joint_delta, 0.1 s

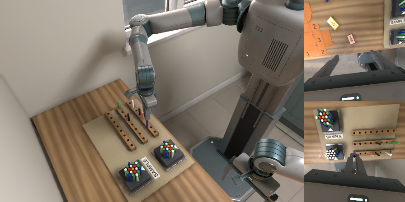R joints 74 42 -86 106 76 -87 77, 575 -214 219, -1 -1 -100, -21 -98 1, 11. L joints 76 55 -83 117 -99 90 -119, 529 294 272, 0 0 -100, 0 -100 0, 128. Torso joints 945. Base. Camera 944 355 1049, -39 -56 -73, -82 58 -1

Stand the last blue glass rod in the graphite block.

R497434495528490483591489 L500500500500500499500500 B500500500
